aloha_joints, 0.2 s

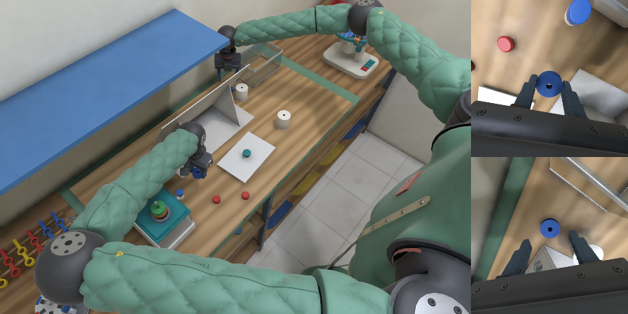R joints 81 46 -99 72 -92 73 -99, 923 -427 80, 0 0 -100, -81 -59 0, 64. L joints 91 29 -115 104 84 -66 -7, 722 37 85, 1 0 -100, 99 11 1, 41. Torso joints 778. Base. Camera 278 432 1021, 33 -46 -82, -82 -57 0
[1.592, 0.501, -1.999, 1.813, 1.463, -1.158, -0.126, 0.37, 1.415, 0.807, -1.721, 1.264, -1.602, 1.274, -1.727, 0.58, 0.778, 0.000, 0.000, 0.000]

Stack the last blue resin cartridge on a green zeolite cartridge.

[1.658, 0.567, -1.983, 1.871, 1.517, -1.199, -0.158, 0.28, 1.419, 0.808, -1.720, 1.266, -1.600, 1.280, -1.726, 0.58, 0.772, 0.000, 0.000, 0.000]
